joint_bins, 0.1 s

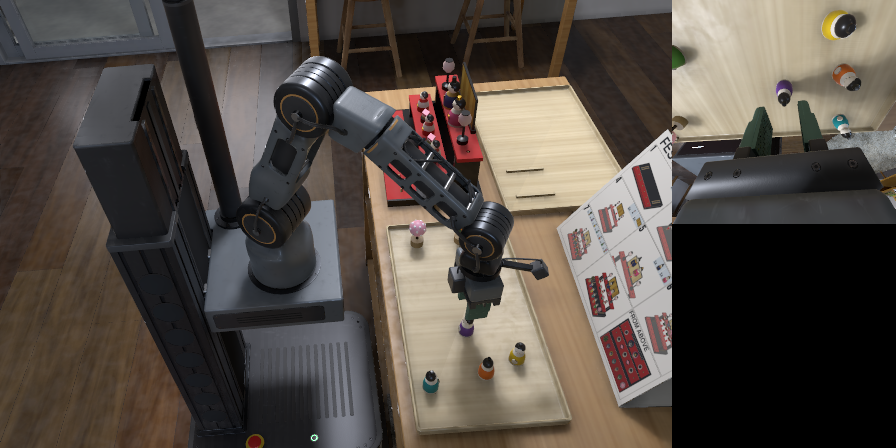R joints 31 15 111 0 54 -36, 411 -213 97, 0 0 -100, 7 -100 0, 34. Torso joints 349. Base. Camera 175 -831 962, 0 70 -72, 100 -6 -6

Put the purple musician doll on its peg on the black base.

128 129 129 128 126 130 93 128 128 128 128
